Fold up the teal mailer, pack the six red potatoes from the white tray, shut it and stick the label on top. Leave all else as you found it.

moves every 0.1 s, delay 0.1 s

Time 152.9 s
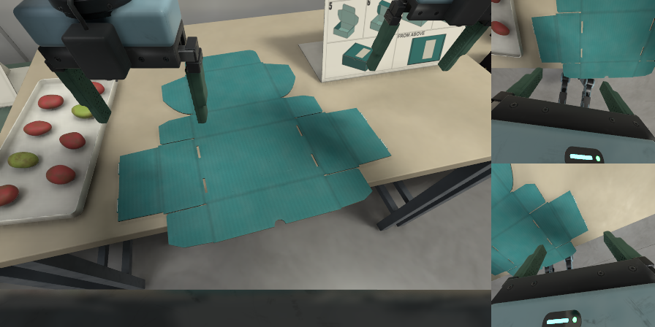C557 R569562339500600499600500501110e618520281 L474556305500600501600500500110e399513288

hold
R500497500e500505502 L500497500e501505503
R499490500e500511504 L500490500e503512508
R500482500e498509506 L500483500e505511509
R500476500501500500500e496504505 L500477500501500500500e507505508
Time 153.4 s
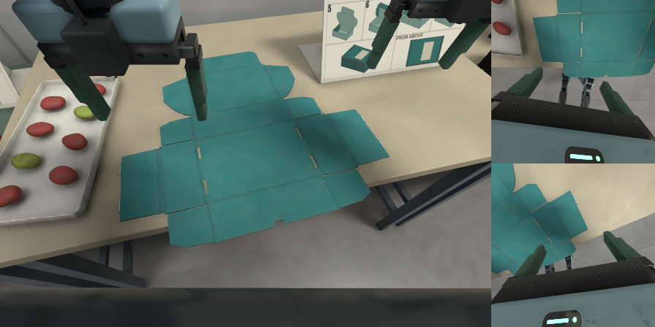C557 R569561340499600500600501501110e618527284 L474555305501600501600499500110e400520291

R500472499e494500505 L500472499e508499506
R500473499e493496505 L500473499e507495504
R499478500e493494504 L500478500e506492503
R500482501e493493503 L500482501e506492502
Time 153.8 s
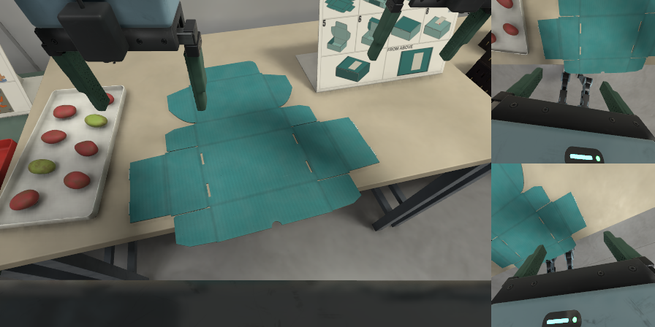C557 R569559343499600501600501501110e615535289 L474553308501600501600499500110e403528296

R500482500e493493502 L500481500e506493501
R500485500499500500500e495489500 L500484500e505494500
Re497490499 L500493501499500500500e504498500
Le501502500
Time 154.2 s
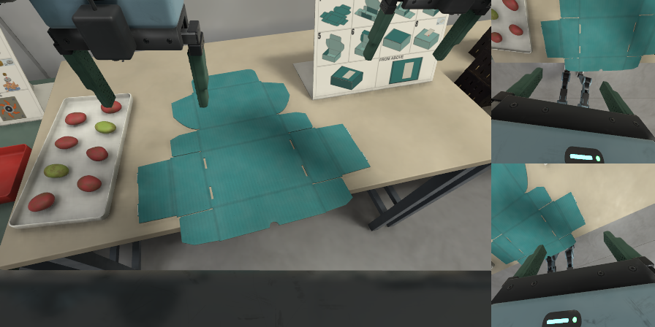C557 R569563346499600500600501501110e613541292 L474556311501600501600499500110e405536299

hold
R500500500
hold
hold
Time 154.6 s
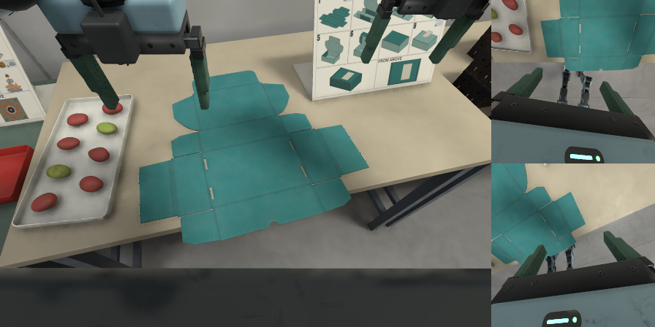C557 R569563346500600500600500501110e613541292 L474557311501600501600499500110e405536299

L500500500 B500498502
B500494507
B501487515
B502480523
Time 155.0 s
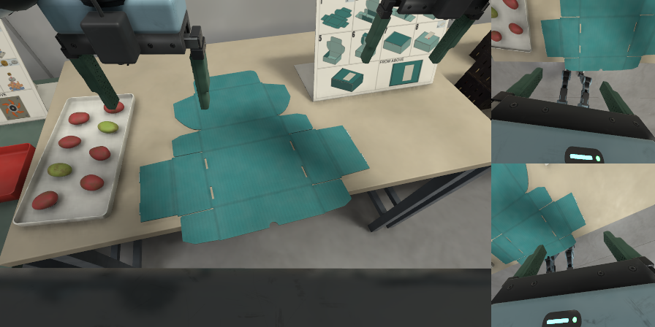C557 R569563346500600500600500501110e614541292 L474557311501600501600499500110e406536299

B502474529
B502470534
B503468537
B503467538
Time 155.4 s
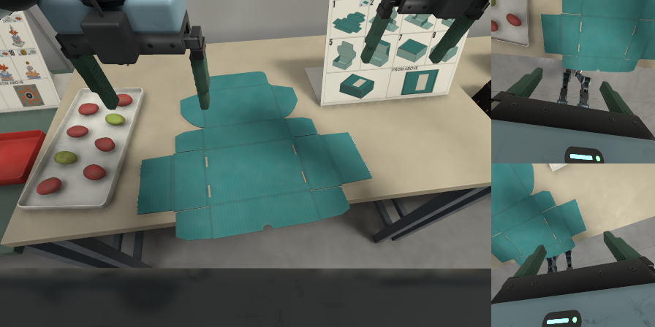C557 R569563346500600500600500501110e613541292 L474557311501600501600499500110e405536299

B503468536
B502470534
B502474530
B502479525
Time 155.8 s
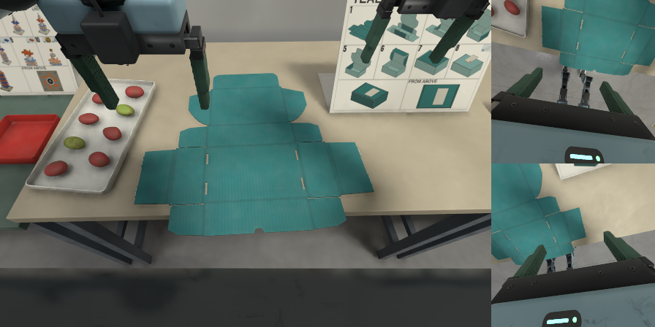C557 R569563346499600500600501501110e613541292 L474557311501600501600499500110e405536299

B501485518
B500491510
hold
hold
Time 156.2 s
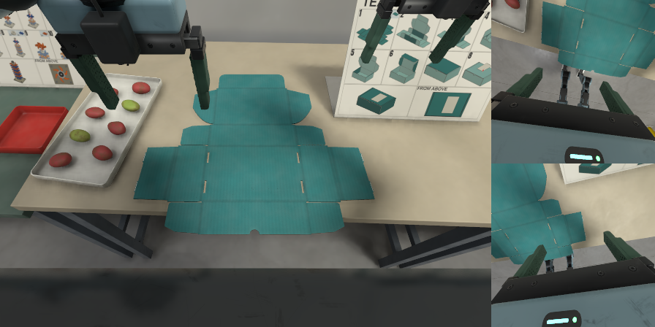C557 R569563346499600500600501501110e613541292 L474557311501600501600499500110e405536299

hold
hold
hold
hold
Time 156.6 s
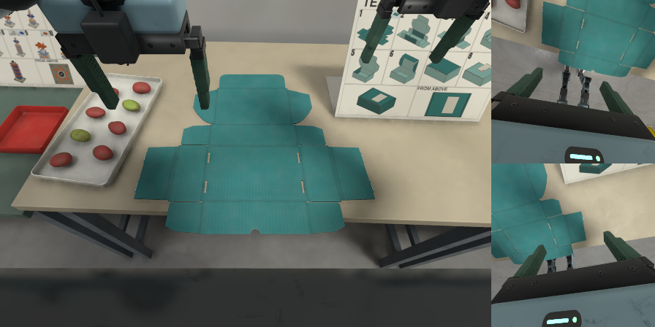C557 R569563346500600500600501501110e613541292 L474557311501600501600499500110e405536299

hold
hold
R482516497501500505460e504502497 L508519493503500499460e494497497
R464533494503499510460e507504495 L515539485507500498460e491492495
R457539492503499511460e505512496 L517546482508501498460e493491496
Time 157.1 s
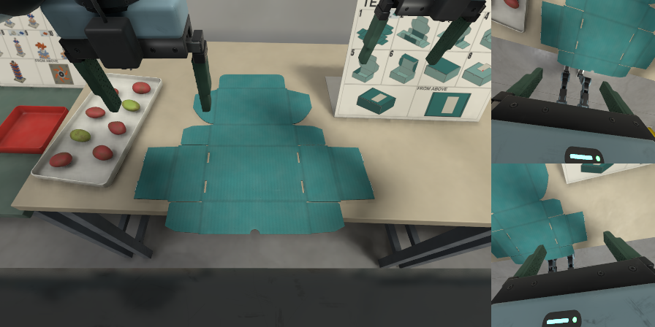C557 R564568345495600501600505501096e614542291 L477563309501600504600499500096e403535298

R457538492503499512460 L517545482508501498460e501500500
R457538493504499512460 L518544482508501498460
R457538494504499512460 L518545482507501498460
R456538493503499512460e493534501 L517545482507500498460
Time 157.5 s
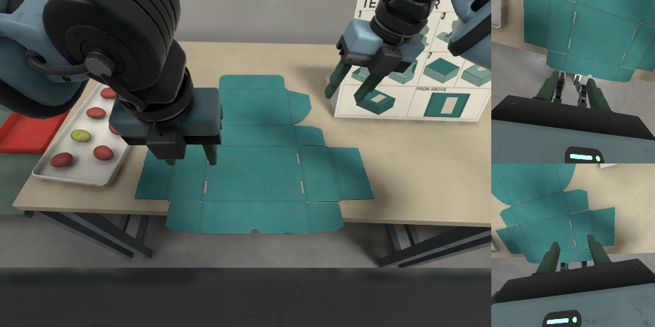C557 R545585343478597506598522503039e614552291 L484583302504599516600496499038e406540300

R457537492503499512469 L517545482508500498469
R457537492503499512500 L518545482508501497500
R458536493504499512500 L518544482508501497500
R458538493504499512500 L517544482508500498500
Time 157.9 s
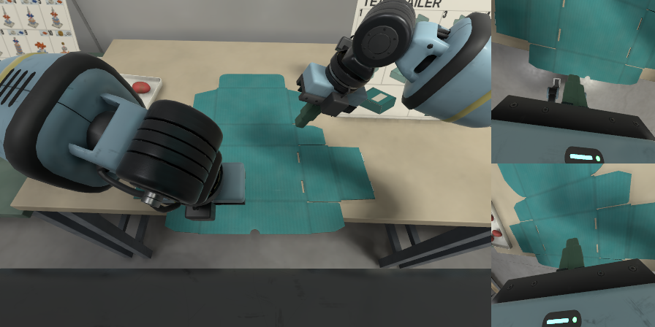C557 R526601339461592510592538506000e609566290 L492602294507596527600493498000e416551303

R458537493504500512500 L517544482508500498500
R457536492503499512500e485529496 L518544482508501498500
R461534492503499511500e484526495 L516541483507501498500
R476521496 L510525490
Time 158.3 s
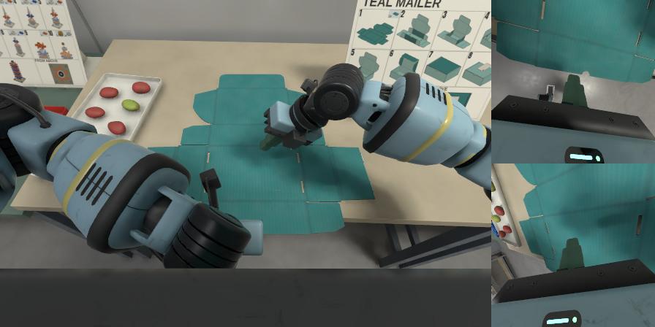C557 R508617336446583513584553509000e603578289 L500622286510592538600491496000e429566303

R492508499502500502500 L503508497502500500500
R500501501501500501500
hold
R500500500
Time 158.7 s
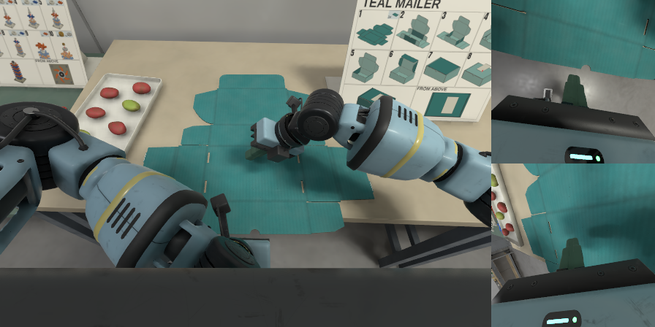C557 R504621336442580514582557510000e602580288 L501626284510591541599491496000e430568302

R500501499 L500500500
R498508498497500500500
R497514497494500500500 L500501500501500499500
R496517496492500500500 L497509503505501498500
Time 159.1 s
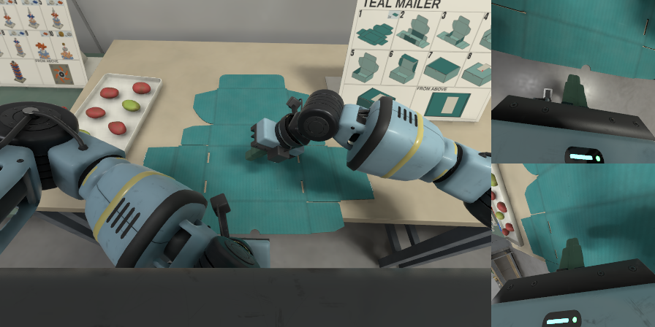C557 R504623335442581512582557508000e600582288 L501626284510591541599491496000e430568302

R496517496492500500500 L494517505510502497500
R496517496492500500500 L494519506512503496500
R496516496493501500500 L495518507511503496500
R498514496 L496517510507501498500
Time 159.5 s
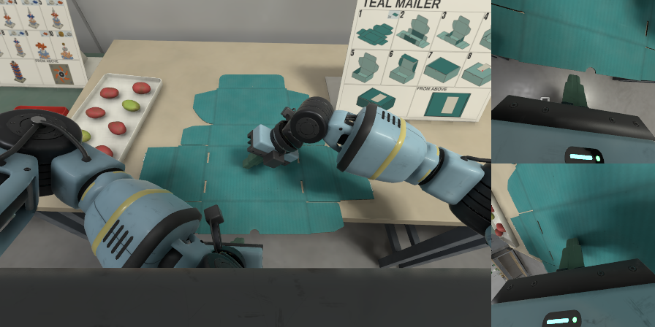C557 R502629334442581503581558501000e597584289 L499633287516583553599487491000e428572301

R498514496497500499500 L498513513
L499502512
L500490509
L500483507
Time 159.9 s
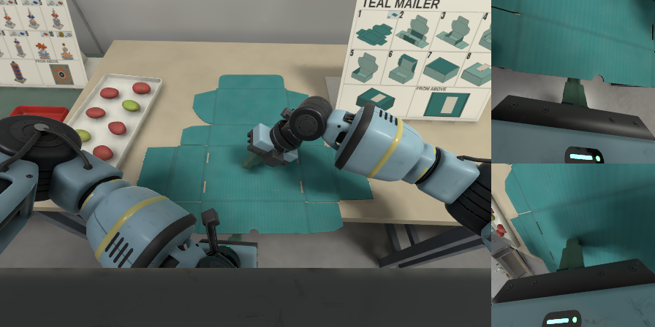C557 R502629334441581502581559500000e597584289 L498636291517581556599486490000e426571301

L500479508
L500477511498500500500
L500477515497500499500
L500477520496500499500
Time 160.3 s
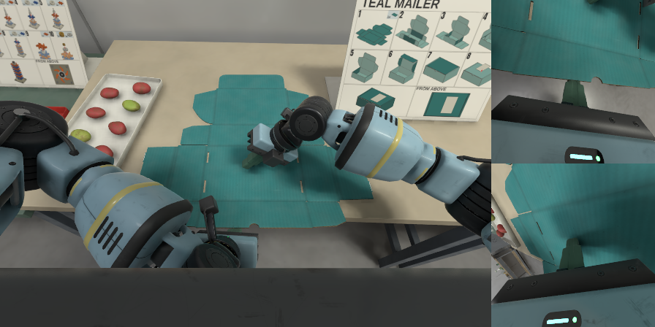C557 R502629334441581502581559500000e597584289 L499628293518582554598486490000e423564303

L499479524495500500500
L498484528494500499500
L496489531493501498500
L493497534495501497500
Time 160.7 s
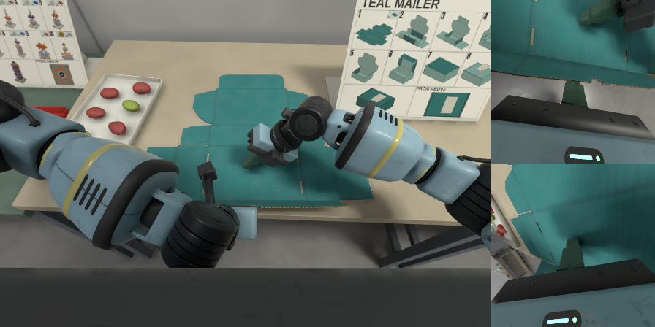C557 R502629334441581502581559500000e597584289 L498620303519586547598484490000e415555303

L493502535497502496500
L493508532498502496500
L492510525499501497500
L488499503497499501500e490493497
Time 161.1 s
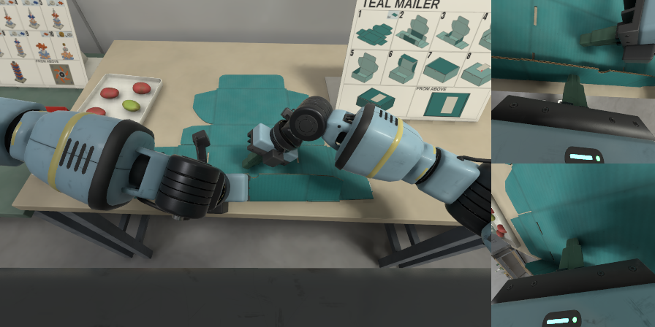C557 R502629334441581502581559500000e597584289 L496621315525587542597478488000e407554300

L482486480493497505500e492484499
R498513496499499498500 L478488469491497508500e495483500
L476496468490497509500
L473502471489497510500
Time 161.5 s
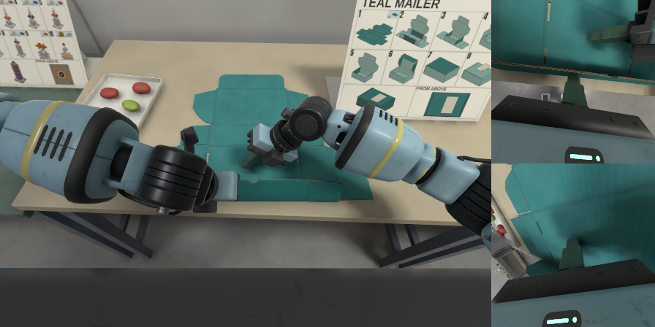C557 R502629334441581502581559500000e597584289 L488617306517593533598484493000e404548299

L470506474490497510500
L466510481492497509500
L462513489493498506500
L458514496495499504500
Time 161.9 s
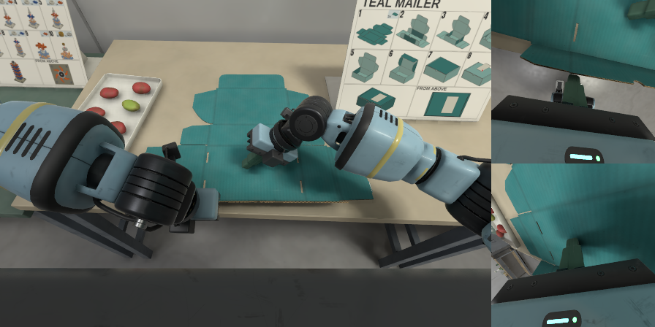C557 R502629334442581502581559500000e597584289 L475620297504598521600496499000e397548295

L458514499497499503500
L474509501e479499485
L491503501e495495496
Le502496501
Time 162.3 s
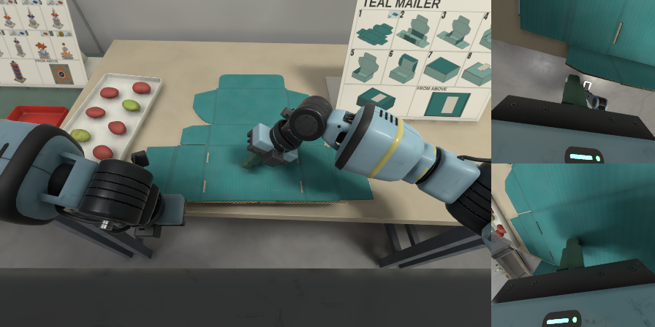C557 R502629334442581502581558500000e597584289 L461625296501598518600499500000e387547289

hold
hold
hold
L500501502
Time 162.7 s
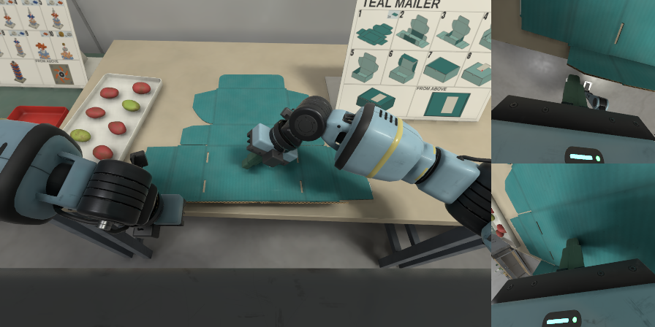C557 R502629334442581502581558500000e597584289 L461625296500598518600500500000e387547289

L499501502
hold
hold
hold
L498503513507500500500
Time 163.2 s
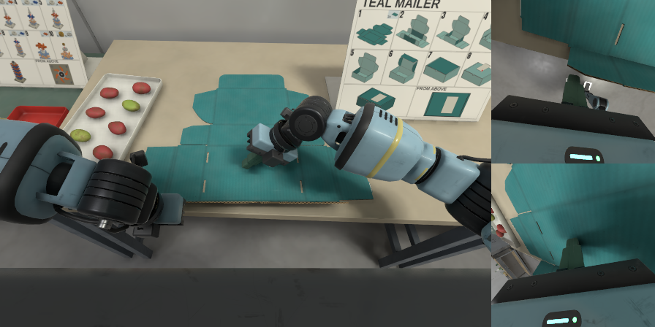C557 R502629334442581502581558500000e597584289 L461625296500598518600500500000e387547289

L497504524514501500500
L499503529514501498500
L502499530510501495500
L508496530503502492500
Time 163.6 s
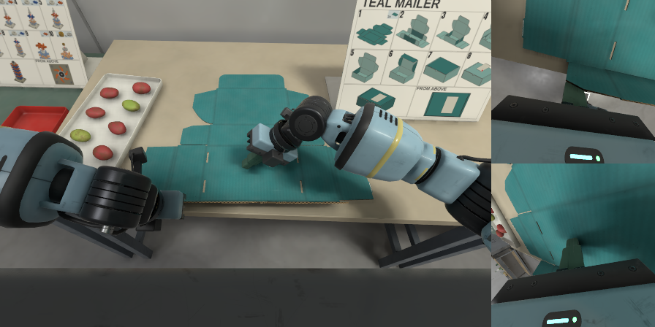C557 R502629334442581502581558500000e597584289 L461626306503594534600498498000e386549287

L515495529496503491500
L522494524490503492500
L526494517486502493500
L528496510484501495500
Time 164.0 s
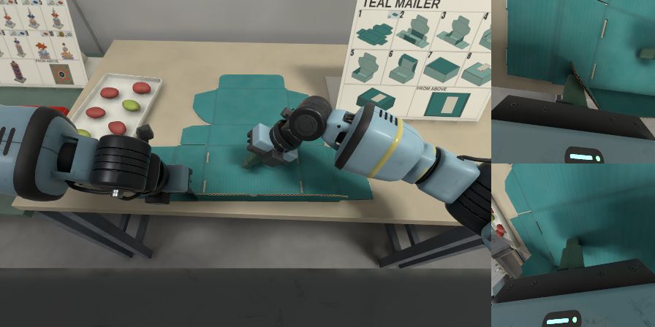C557 R502629334442581502581558500000e597584289 L468624317515596526599486496000e389546290

L529498505484501496500
L532501498486501493500e520503513
L533503491489500490500
L527507484493500490500
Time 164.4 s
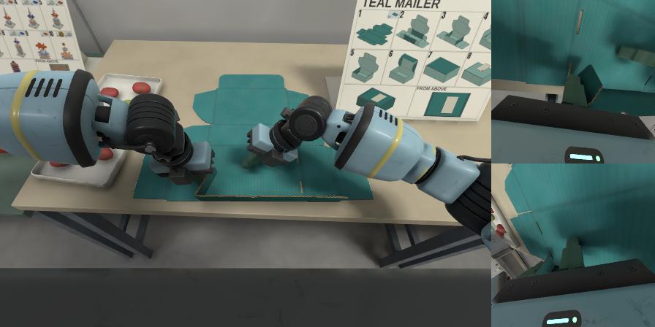C557 R502629334442581502581558500000e597584289 L482623317524597504597476498000e398548296

L518506484497500491500
L503490499500500497500
L488471517501500503500
L480461522500500506500
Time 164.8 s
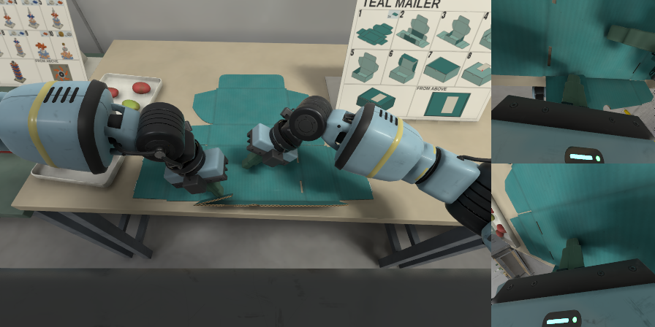C557 R502629334442581502581558500000e597584289 L487620314531595500595469499000e397547295

L477461519499500507500e495472497
L474468521500500508500e496475497
L472478527500500508500e496484497
L470490532499500507500e499493499
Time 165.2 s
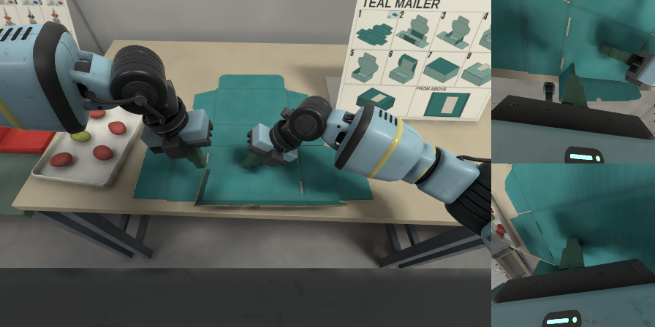C557 R502629334442581502581559500000e597584289 L476605324521598500598479499000e394537294

L468498537500500507500e501495500
L467503540500500507500
L469505540500500507500
L472512536500500507500
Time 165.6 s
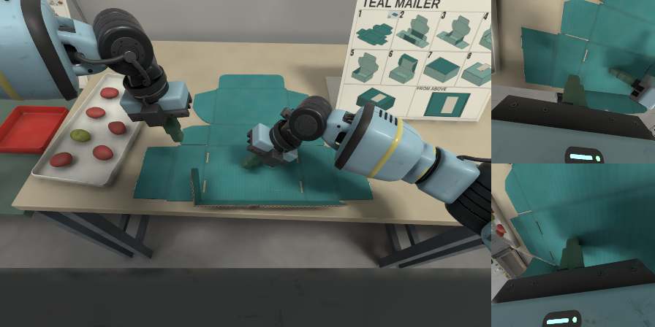C557 R502629334442581502581558500000e597584289 L462604340511599500599489500000e396537295

L477518533500500505500
L483529527500500503500
L489537521501500502500
L494544517
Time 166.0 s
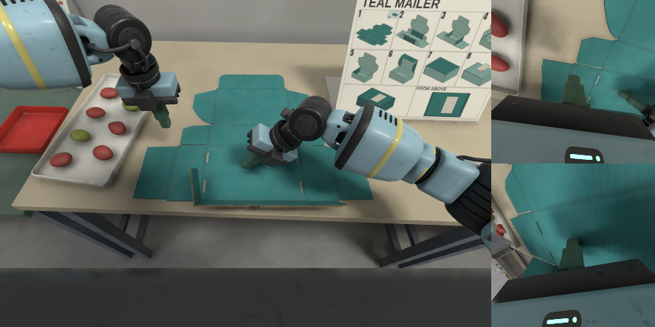C557 R502629334442581502581558500000e597584289 L453613353505600499600495500000e401543298

L498545514
L499530508
hold
hold
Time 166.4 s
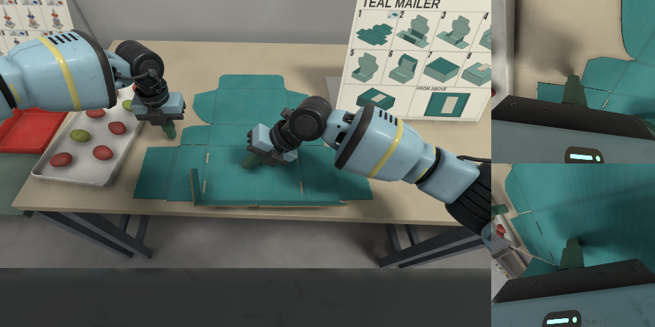C557 R502629334442581502581558500000e597584289 L452628357504600500600496500000e405550299

hold
L500501501
hold
L500501501
L501501501
hold
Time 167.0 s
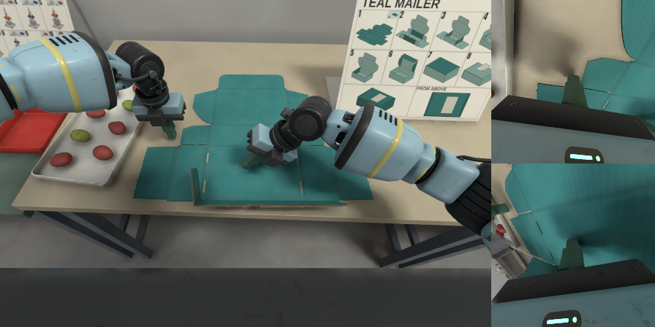C557 R502629334442581502581558500000e597584289 L452628357504600500600496500000e405550299

L500501501
hold
hold
L500510501e504501502
L500517502
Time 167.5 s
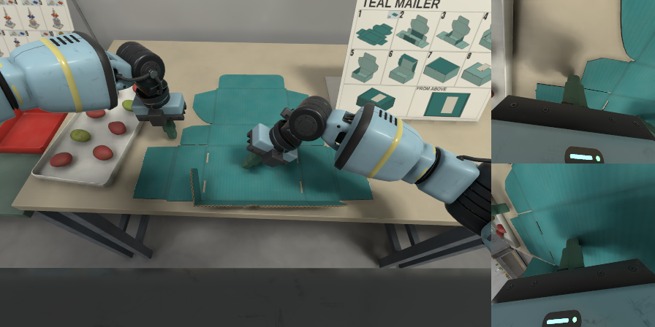C557 R502629334442581502581558500000e597584289 L453629357504600500600496500000e405550300

L503513502
L506507502
L509507501500501500500
R498513496 L512506501
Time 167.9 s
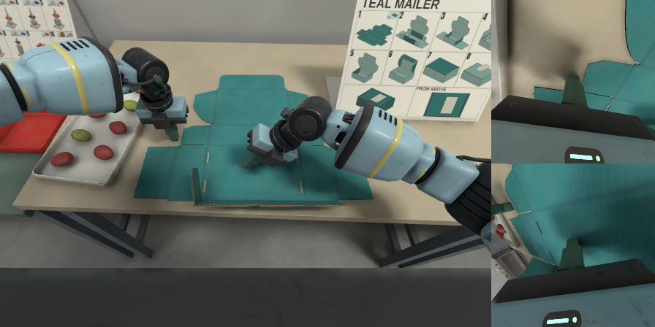C557 R502629335442581502581558500000e597584289 L453631358502600500600498500000e407551301

L513499501500501497500
L511490500499501496500
L509482501500500495500
L512479501500500494500
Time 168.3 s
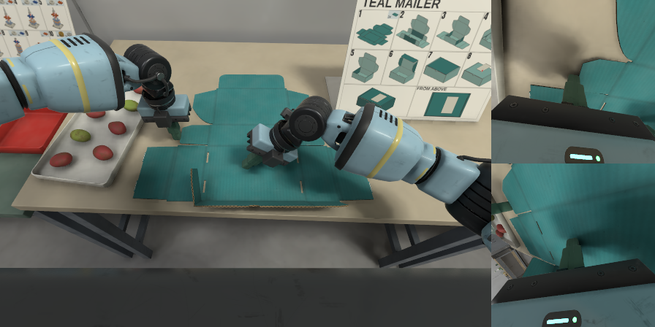C557 R502629334442581502581558500000e597584289 L456627357505600500600495500000e407549300

L514480501500501493500
L513484500500501492500
L500496500500500490500
L485510501500500490500
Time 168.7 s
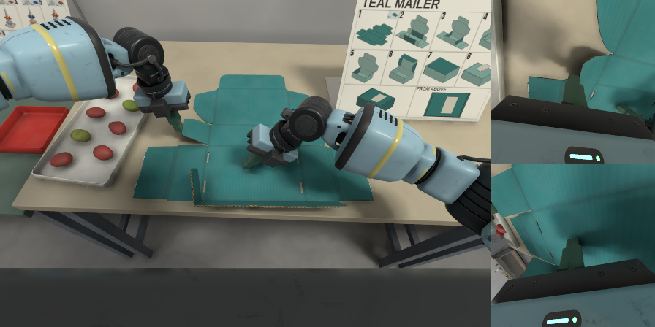C557 R502629334442581502581558500000e597584289 L458621358516599500599484499000e403548299

L480523501500500491500
L487528501500500492500
L494520501
L498507501
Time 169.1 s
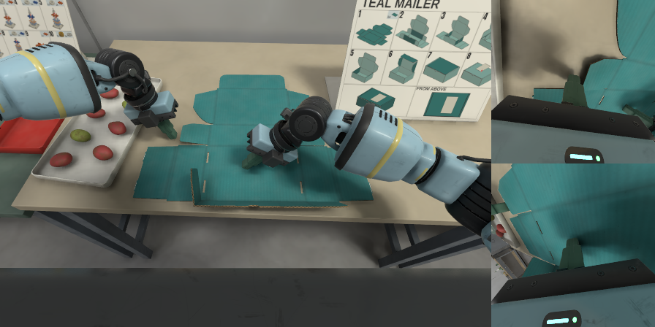C557 R502629334442581502581558500000e597584289 L452630357526597500597474499000e398555295

hold
hold
hold
L508497501500500497500
L516492501500501493500
